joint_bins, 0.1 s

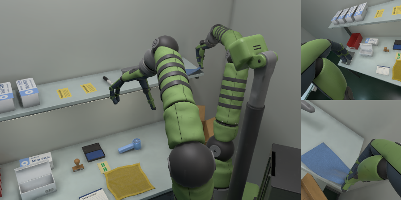R joints 17 -3 -50 84 7 50 -31, 272 -802 518, -4 4 -100, 72 -69 -6, 0, tips 16 26 147, 15 42 143, 6 35 77. L joints -61 4 4 90 -42 86 60, 361 -14 709, 0 0 -100, -100 0 0, 118, tips 15 27 141, 23 -110 144, 6 -110 144. Torso joints 532. Camera 14 813 1283, 28 -80 -53, -94 -34 1

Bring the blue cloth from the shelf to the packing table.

127 125 134 125 117 131 141 0 128 128 128 128 128 128 128 128 128 128 128 128 128 128 128 128 255 128 128 128 128 128 128 128 128 128 128
